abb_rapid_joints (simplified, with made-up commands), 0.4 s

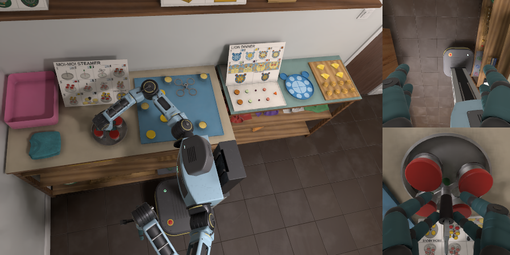R joints 111 66 -120 99 81 -90 39, 467 -424 112, -4 -33 -94, 99 -12 0, 42, tips 19 -30 131, 19 29 131, -19 17 130, -19 -18 130. L joints 145 53 -105 119 -48 101 -24, 328 178 348, 0 0 -100, 0 -100 0, 112, tips 19 66 131, 19 -66 131, -19 -66 131, -19 66 131. Torso joints 657. Base. Camera 323 321 1607, -21 -40 -89, -97 21 14
T_ROB_R: MoveAbsJ [110.8,65.5,-119.8,98.7,81.3,-90.4,38.8], v10, fine, tool0;
T_ROB_R: g_MoveTo 42.4;
T_ROB_R: Set_thumb [18.5,-29.5,131.3];
T_ROB_R: Set_index [18.6,29.1,131.4];
T_ROB_R: Set_middle [-18.6,17.2,129.8];
T_ROB_R: Set_ring [-18.6,-18.0,129.6];
T_ROB_L: MoveAbsJ [144.7,53.1,-104.8,118.8,-47.6,100.8,-24.5], v10, fine, tool0;
T_ROB_L: g_MoveTo 111.7;
T_ROB_L: Set_thumb [18.6,66.1,131.0];
T_ROB_L: Set_index [18.6,-66.1,131.1];
T_ROB_L: Set_middle [-18.6,-66.1,131.1];
T_ROB_L: Set_ring [-18.6,66.1,131.0];
Set_torso [657.1];
Set_base [0.0,0.0,0.0];

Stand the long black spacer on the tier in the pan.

T_ROB_R: MoveAbsJ [110.6,65.7,-119.8,98.7,81.1,-90.0,38.8], v10, fine, tool0;
T_ROB_R: g_MoveTo 42.7;
T_ROB_R: Set_thumb [18.5,-29.7,131.3];
T_ROB_R: Set_index [18.6,29.4,131.5];
T_ROB_R: Set_middle [-18.6,8.7,126.8];
T_ROB_R: Set_ring [-18.6,-9.5,126.6];
